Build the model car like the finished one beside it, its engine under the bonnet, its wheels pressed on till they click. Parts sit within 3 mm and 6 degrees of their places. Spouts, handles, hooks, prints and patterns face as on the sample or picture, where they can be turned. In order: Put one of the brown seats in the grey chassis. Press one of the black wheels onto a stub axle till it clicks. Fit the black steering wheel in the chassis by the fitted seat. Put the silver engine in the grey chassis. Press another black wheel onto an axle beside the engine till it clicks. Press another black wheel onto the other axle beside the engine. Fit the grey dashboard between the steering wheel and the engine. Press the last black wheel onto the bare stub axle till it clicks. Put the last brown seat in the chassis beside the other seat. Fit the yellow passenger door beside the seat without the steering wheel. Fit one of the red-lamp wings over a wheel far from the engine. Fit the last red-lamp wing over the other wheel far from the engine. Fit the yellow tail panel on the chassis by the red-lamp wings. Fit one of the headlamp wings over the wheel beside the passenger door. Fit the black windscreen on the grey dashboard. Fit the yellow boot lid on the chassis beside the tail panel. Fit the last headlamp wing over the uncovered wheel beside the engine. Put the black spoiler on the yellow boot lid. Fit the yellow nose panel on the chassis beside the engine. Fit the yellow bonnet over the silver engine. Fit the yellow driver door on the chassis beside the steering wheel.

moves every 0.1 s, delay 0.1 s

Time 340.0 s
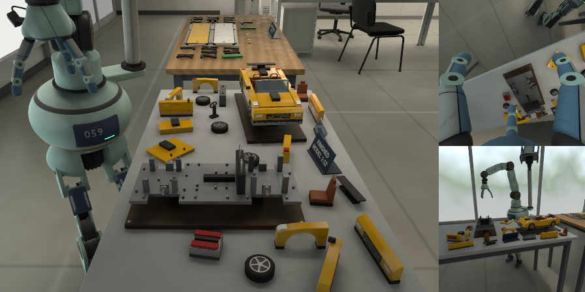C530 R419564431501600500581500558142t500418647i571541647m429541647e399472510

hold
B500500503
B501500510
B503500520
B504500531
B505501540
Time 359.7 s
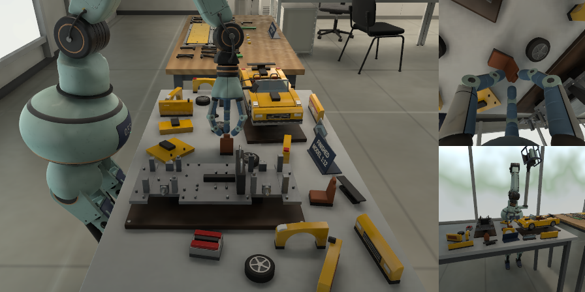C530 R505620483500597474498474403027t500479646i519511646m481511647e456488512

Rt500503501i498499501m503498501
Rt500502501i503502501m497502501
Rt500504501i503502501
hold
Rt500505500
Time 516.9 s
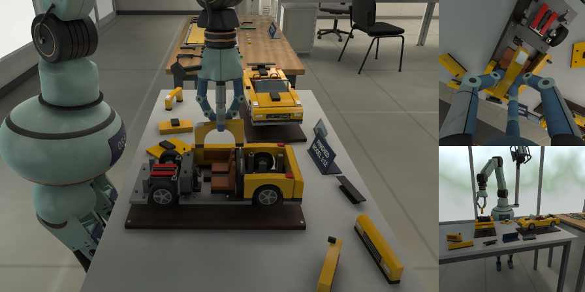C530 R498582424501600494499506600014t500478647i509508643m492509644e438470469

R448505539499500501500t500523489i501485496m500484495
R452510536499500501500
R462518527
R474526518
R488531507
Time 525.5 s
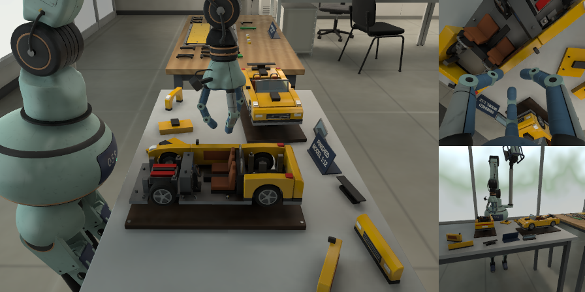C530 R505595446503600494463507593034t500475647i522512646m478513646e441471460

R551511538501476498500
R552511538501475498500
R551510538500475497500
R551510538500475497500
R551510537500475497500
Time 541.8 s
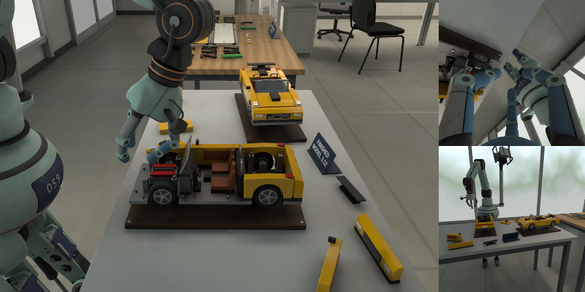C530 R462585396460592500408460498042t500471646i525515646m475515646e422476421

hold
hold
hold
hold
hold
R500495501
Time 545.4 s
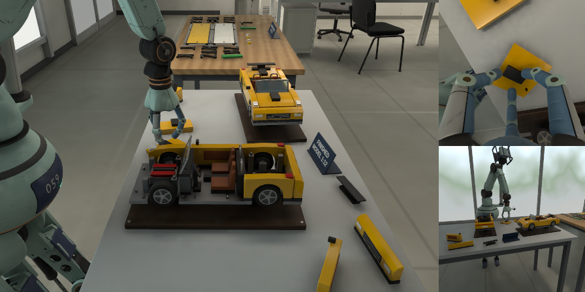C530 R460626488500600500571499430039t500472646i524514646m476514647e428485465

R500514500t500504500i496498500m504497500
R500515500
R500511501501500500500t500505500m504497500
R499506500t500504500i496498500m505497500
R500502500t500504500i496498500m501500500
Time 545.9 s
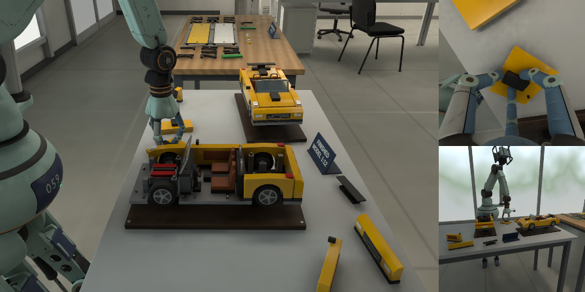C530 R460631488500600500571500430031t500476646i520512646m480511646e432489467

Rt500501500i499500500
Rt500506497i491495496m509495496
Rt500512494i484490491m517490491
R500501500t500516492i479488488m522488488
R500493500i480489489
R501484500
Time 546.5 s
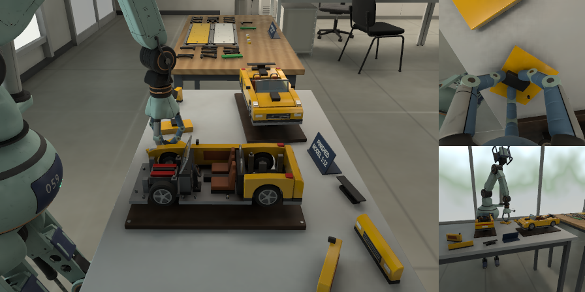C530 R459632488500600500571500430025t500480645i518510645m482510645e432489467

R501471499t500514494
R502460497
R504454495500498500500
R507454492499495500500
R515450485499491500500
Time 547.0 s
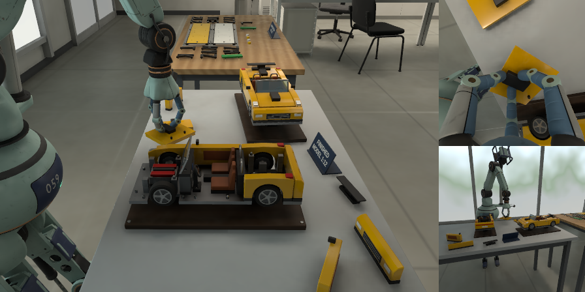C530 R461615487501600501572500431025t500480645i518510645m482510645e422479460

R523448476500488500500
R532456466500486500500
R540468458499484500500
R544484454499483500500
R546495452499482499500
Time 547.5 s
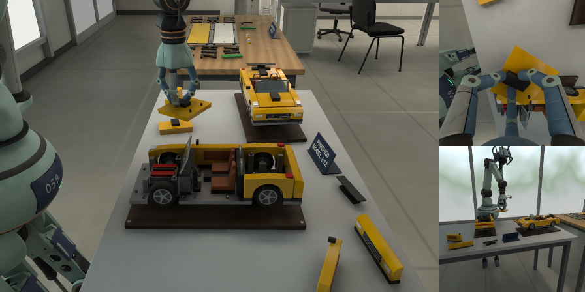C530 R475591472501600501586500449025t500480645i518510645m482510645e413471448

R548499451499482499500
R547501450499482499500
R546502450499483499500
R546503451499484499500
R544506454499486499500
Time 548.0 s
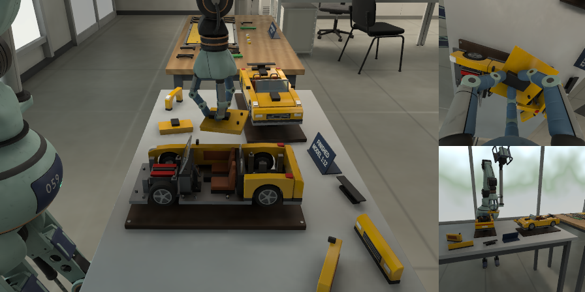C530 R500589446501600501598499480025t500480645i518510645m482510645e427479439

R541510458499489499500
R532515467499492499500i480491489m520490489
R523518476499495499500
R512517488
R504514496499499499500
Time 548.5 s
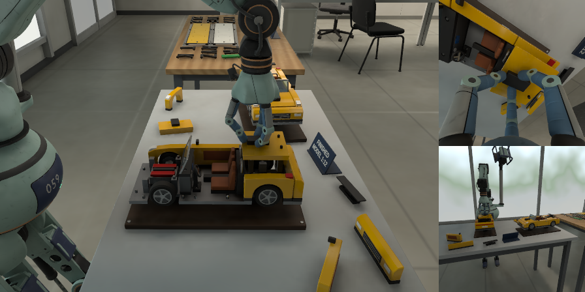C530 R519595426501600501600499499025t500480645i518510645m482510645e442492431

R501508500
hold
hold
hold
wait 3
R500501500501500500500
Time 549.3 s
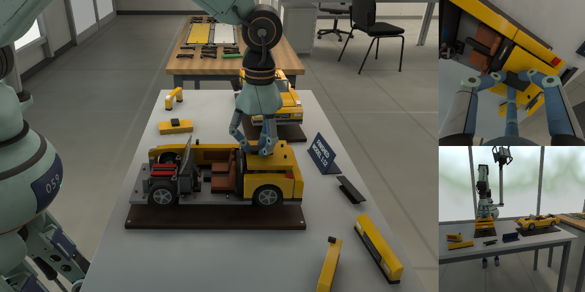C530 R520599425502600500600498500025t500480645i518510645m482510645e443494431

R500504500
R500507500
R500509500
R500508500t500513494m521491489
R500507500
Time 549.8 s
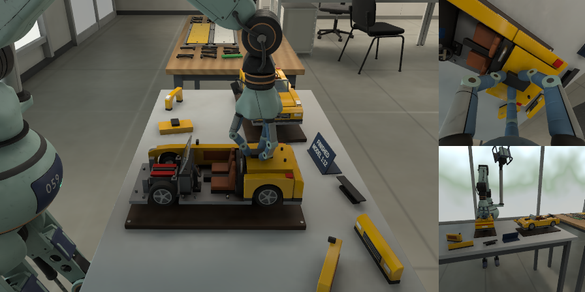C530 R520602425502600501600498500025t500480645i518510645m482510645e444495431

R500508500
R500510500
R500507500
hold
hold
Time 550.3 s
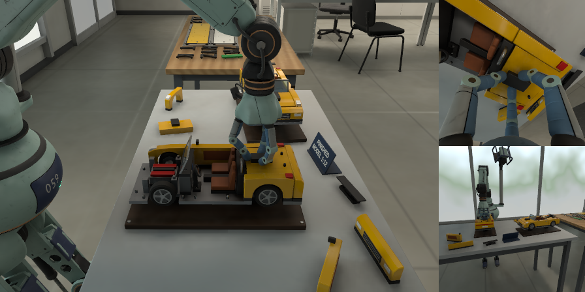C530 R520604425502600501600498500025t500481645i518511645m482511645e446496430

R500504500t500506497i489495495m511495495
R500501500t500501500i499500500m501500500
R500500500t500498500i502501500m498501500
R500499500
R500493500
R500485500
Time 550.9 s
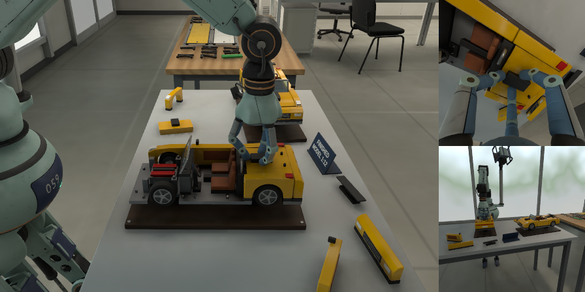C530 R520604425502600501600498500030t500479645i521512646m480512646e445496430

R500479500i499500500m501500500
R499476501t500498501i500500501m499501501
R497481506t500497501i501501501
R494488514500501500500t500493502i504502501m495502501
R489496529t500494501i504502500m496502500
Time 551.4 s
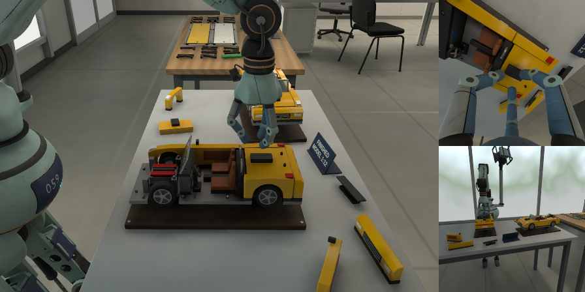C530 R519594427502600501600498500031t500477646i521512646m479512646e441491431

R483501542500502500500
R478504553500503500500i502501500
R475507558500504500500
R475509559501504501500
R475509560501504501500
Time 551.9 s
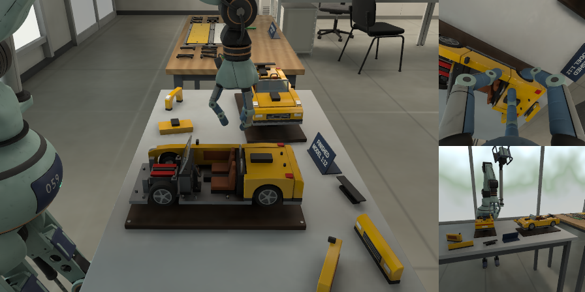C530 R509595452502600500600498494040t500472647i524514646m475514646e435485441

R475510560501505500500
R475510559501505500500
R475509558500505501500
R475509559500505501500
R475510559501505501500
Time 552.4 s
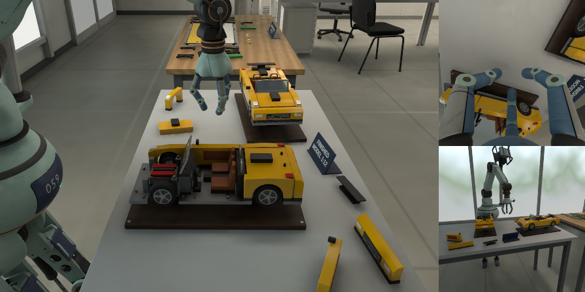C530 R495600484502600500599498485040t500472647i524514646m475514646e431484455

R475510559501506500500
R476509559501506500500
R476509558501505501500
R475510559501505501500
R475510559501505500500
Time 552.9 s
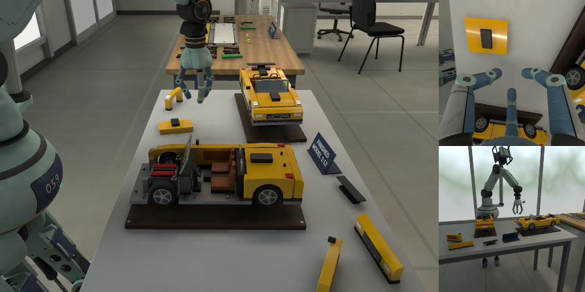C530 R481606516501600500597499475041t500472647i524514646m475514646e429488471

R475509560501505500500
R475509559501505500500
R476510558501504500500
R476510558501504501500
R478510554501503501500
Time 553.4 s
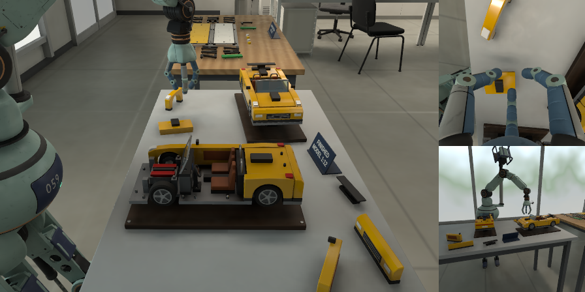C530 R467611549501600500594499467041t500472647i524514646m475514646e425498489

R480510548501503500500
R484510538
R488509528500501500500
R493509516
R497508508
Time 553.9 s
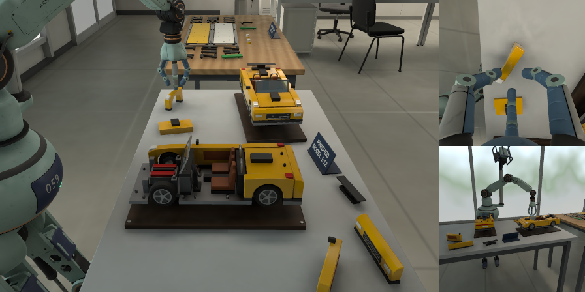C530 R458616570500600500593500463041t500472647i524514646m475514646e421510503

R500505502501500500500
hold
hold
hold
R500504499
R500508498
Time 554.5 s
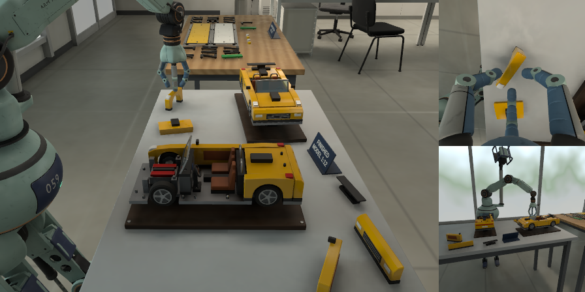C530 R458618571500600501593500463041t500472647i524514646m475514646e421512505

R500511498501500500500
R500512500t500506500i495497500m504498500
R500510500t500502499i498499499m502499499
R500507500t500507498i492495497m508496497
R500504500t500505500i496498500m503498500
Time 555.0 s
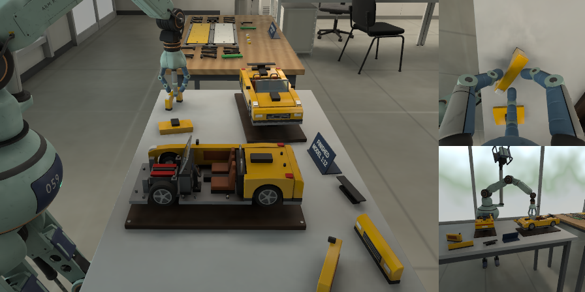C530 R458623570500600502593501463035t500475646i522513646m477513646e422514505

Rt500503501i498499501m502499501
Rt500497501i499499502m501499502
Ri497498501m497502501
Ri496497500
Ri495497500
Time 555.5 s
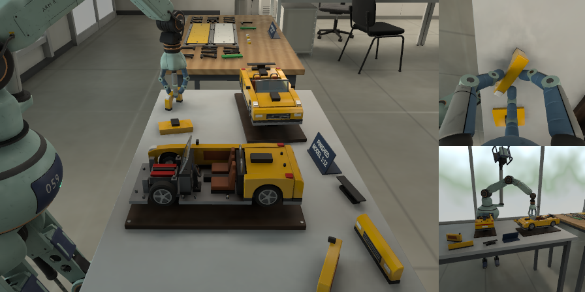C530 R458624570500600502593501463030t500475647i518511647m481511647e422515505

Ri495497500
Ri495497500
Ri495496499
Rt500505498i494496496m506496497
Rt500512495i487492491m514491493
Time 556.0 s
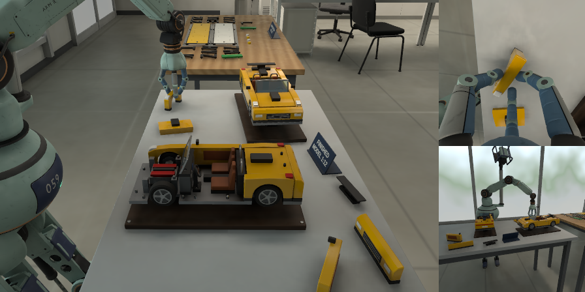C530 R458624570500600502593501463029t500474647i512508647m478513647e422515506

Rt500519492i481488486m521487489
Ri484488488m517490491
R500498500i486486489m510494495
R500492500t500517493i491486492m506494497
R500484500
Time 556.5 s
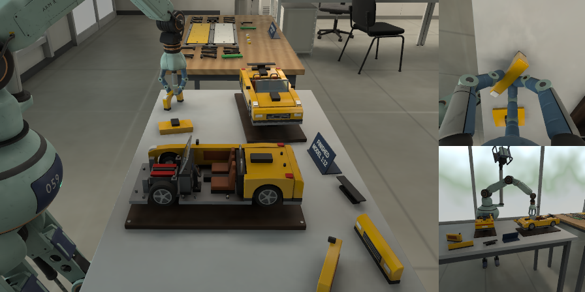C530 R458624571500600502593500463013t500477646i503508643m491507641e422515505

R500471499m506493496
R500459497t500517492i491485491
R500453495500502500500
R500451491500504500500i492484491m506492496
R501447484500506501500
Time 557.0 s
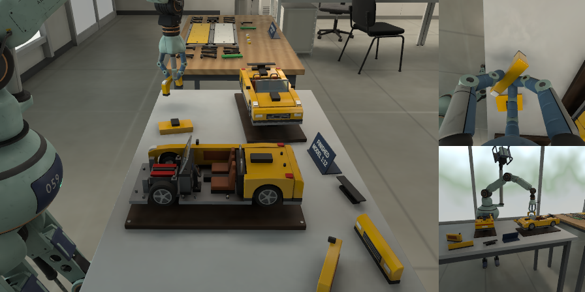C530 R458607569500600502592500462013t500477646i503508643m491507642e419505501

R501443476500507501500
R502448464500508500500i493483491m505492496
R503457453500510500500
R504473444500511501500
R505485437500512501500
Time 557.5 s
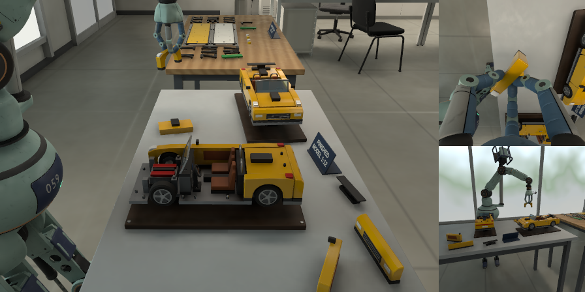C530 R459580554501600503586501449013t500477646i504508643m491507642e414486484

R505494434500513501500i494482491m504492496
R504498433500513501500
R504500434500513500500
R505501434500514500500
R505501433500515501500i495482492m503492497
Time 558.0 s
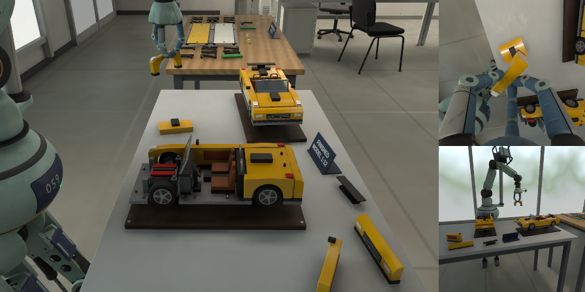C530 R462576519501600505572503430013t500476646i504507643m491506642e408472461

R505501433500515501500
R504500435500514501500
R504500434500514501500
R505500435500514501500i496482492m502493497
R505500433500515501500
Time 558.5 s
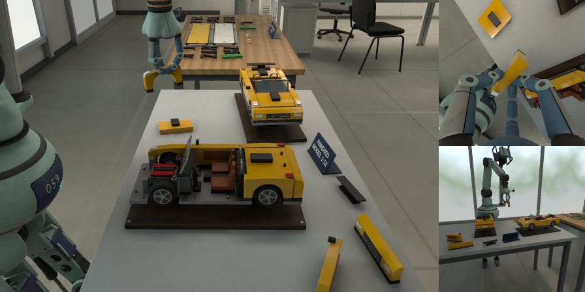C530 R464576483500600507550506414013t500476646i504507643m491506642e400466445

R505500433500514501500
R505501434499513501500
R505501434499513501500t500519491m501492497
R505501433500513501500
R506500434500512501500
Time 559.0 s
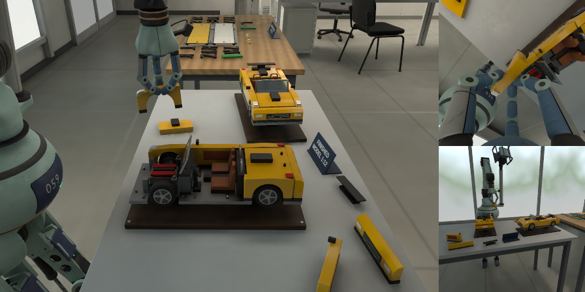C530 R467576447501600508526508404013t500476646i504507643m491506642e395464437

R506502434499511501500
R506507435499510501500
R505514439500509501500i496482493m500492498
R504524451500507501500
R504533465499505500500
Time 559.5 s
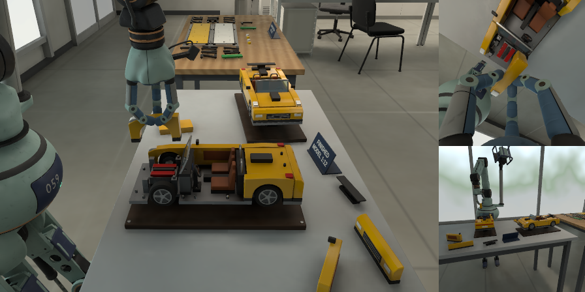C530 R469579412501600510506510401013t500476646i504507643m490506642e402466429

R504536482499503500500
R502536495499502500500
R501535503
R500533507
R501525507
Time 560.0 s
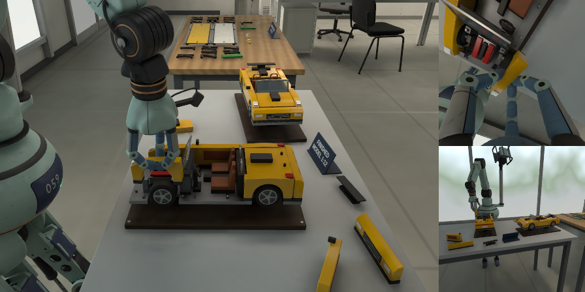C530 R470598403500600509500509400013t500476646i504507644m490506642e415473422

R500515504m500491498
R499507502
hold
hold
hold
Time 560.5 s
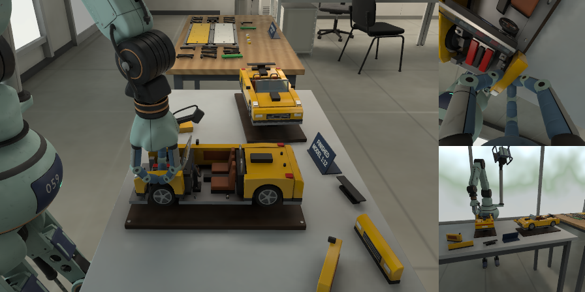C530 R470606405501600509500509400013t500476646i504507644m490506642e420475421

hold
Ri497483493m499491498
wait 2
R503500501499496501500
R505501501498492503500
R504501501498492503500
R503501501499495502500
R501501501
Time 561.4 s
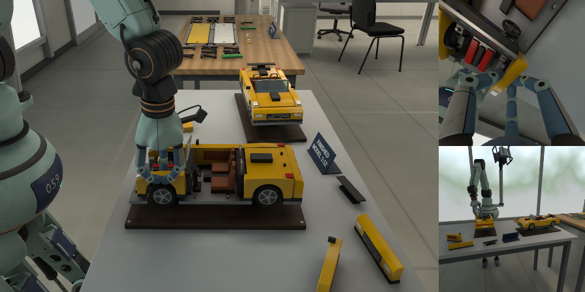C530 R472606406497600507508507401013t500476646i504507644m489505642e422476422

R500502501500499500500
R500504500
R500506500t500520490i498483494
R500508500
R500509500
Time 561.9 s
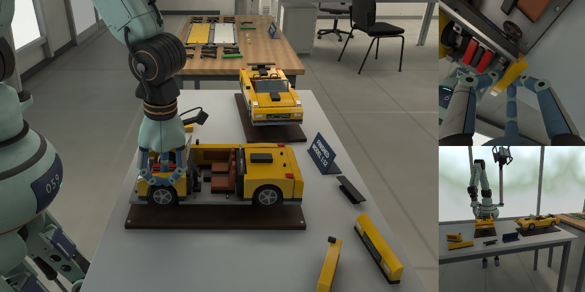C530 R472607406497600506511507401013t500476646i504507644m489505642e423477421

R500507500
R499505500
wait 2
R500503500t500511496i497494498m500496500
R501501500500500500500t500501500i499500500m501500500
R501500500t500498500i502501500m498501500
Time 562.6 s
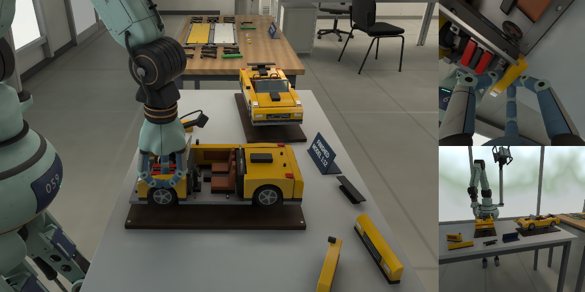C530 R472609406497600507510507401013t500476645i503507643m489505642e424478421

Rt500497500i504501500m497501500
R500501500
hold
hold
R500499500t500502500
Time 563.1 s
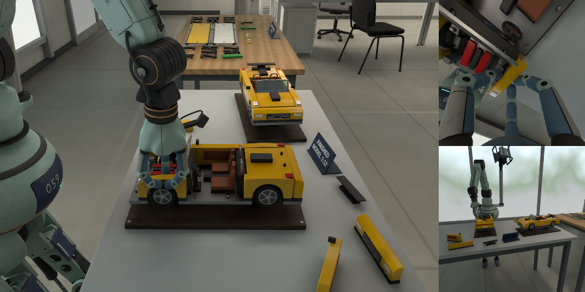C530 R472609406497600507510507401019t500472646i506509643m487507642e424478421

R500494502t500505500
R500488503
R499477502
R500469501t500503499
R500469500t500500499i507502501m497502501
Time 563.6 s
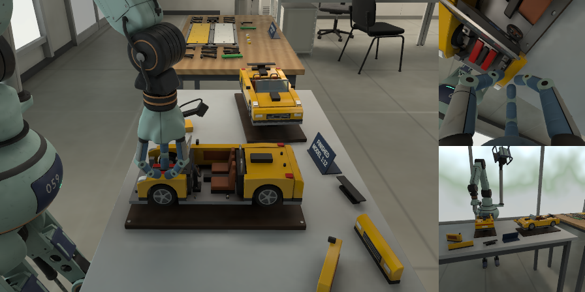C530 R472601407497600507511507401017t500477646i507509644m486507643e420475423

R500473500t500496500i514506502m492505502
R500480499t500492501i517507502m489507503
R500487499i513505502m491506503
R500495500i508503501m494505502
Ri504501501
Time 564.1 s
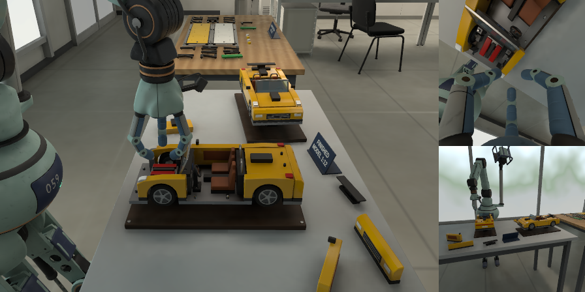C530 R472590407497600507510507401040t500471646i523515646m476513646e412471425

Rm498502501
hold
Ri501500500 B501500500
B507496500
B518488500
B530480500
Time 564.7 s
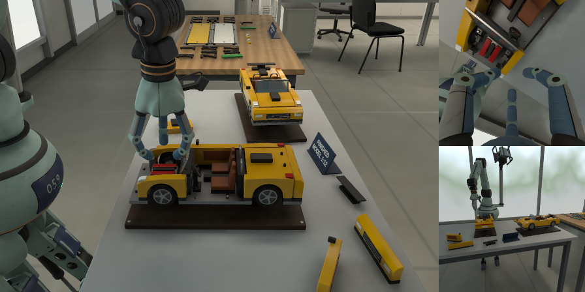C530 R473590406497600506511507401045t500470646i526515647m474515647e413471425

B539473500
B544470499
B543471499
B538475500
B530480500
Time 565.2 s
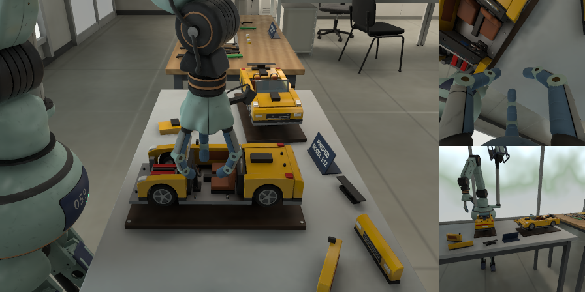C530 R496590390497600507510507401045t500470646i526515647m474515647e434471411

B518488500
hold
hold
B500500500
hold
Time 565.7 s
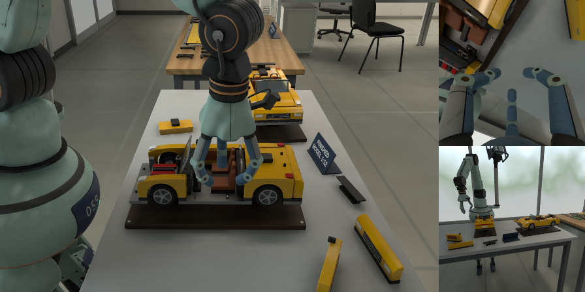C530 R502590386497600507510507401045t500470646i526515647m474515647e442471405

hold
hold
hold
hold
hold
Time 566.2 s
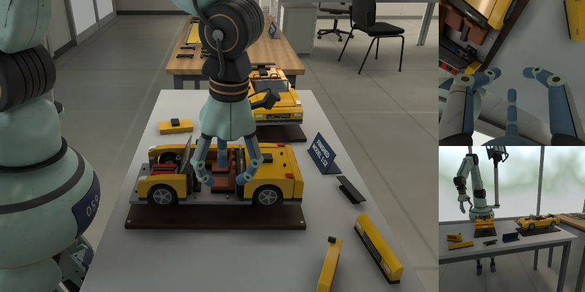C530 R502590386497600507510507401045t500470646i526515647m474515647e443471405

hold
R501500499
hold
hold
hold
R500495501
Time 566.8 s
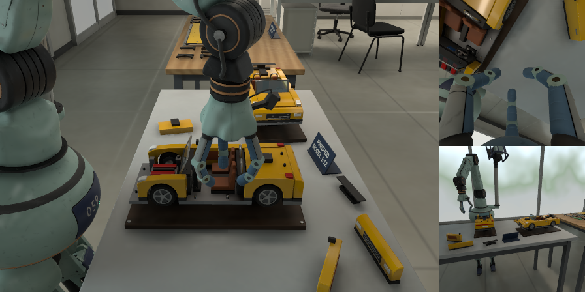C530 R503590385497600507510507401045t500470646i526515647m474515647e443471404

R501490502i499499500m501499500
R509489506500498499500t500504499i494497498m506496498
R519492512500494499500t500499500i499500500m501499500
R531494519500489500500t500504499i494497498m506496498
R543496526500484499500t500499501i502501501m498501501
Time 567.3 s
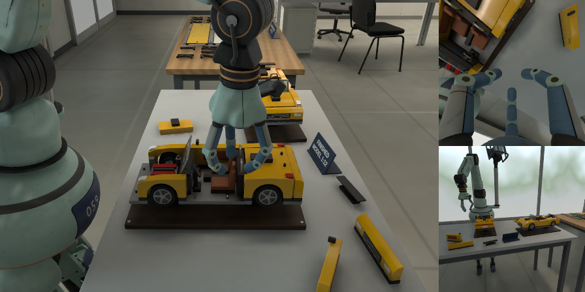C530 R508586389497600506517507402039t500471646i523514646m477513646e443471406

R551498531500478498500
R555499534500472497500
R556500534500468497500
R558500535500465497500
R558501535500464497500
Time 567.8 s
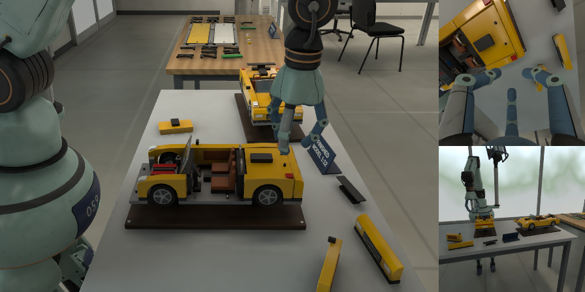C530 R537584407498600504561505421042t500471647i525515647m475514647e459480410

R557502535499463497500
R556507535499463497500
R554514533500465498500
R550529529500466498500
R542542524499469498500
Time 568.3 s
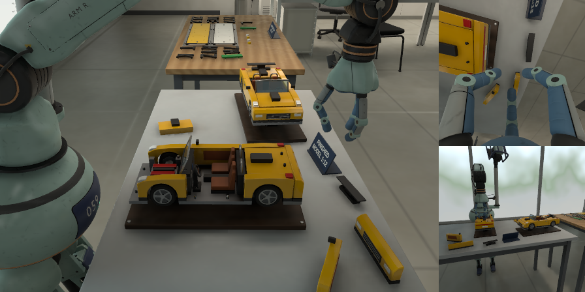C530 R566589425499600502597502477042t500471647i525515647m475514647e481503418

R530550518499473498500
R520551512500478498500
R513546506500484498500
R507539503500489499500
R504535501500494499500
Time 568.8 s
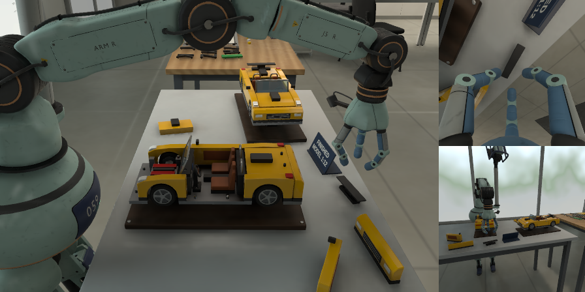C530 R579614433500600500598500519042t500471647i525515647m475514647e494532424

R502531500
R501523500
R501515500
R500508500
hold
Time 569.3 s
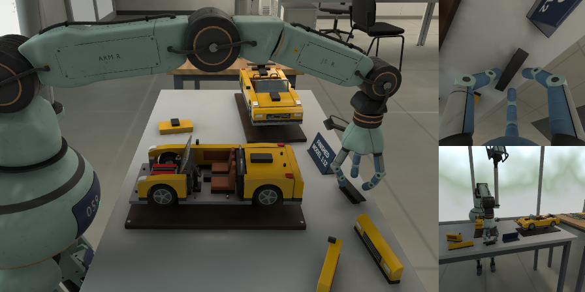C530 R580627433501600501598499522042t500471647i525515647m475514647e496542424

hold
hold
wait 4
R499504501
R499508501
R499511500
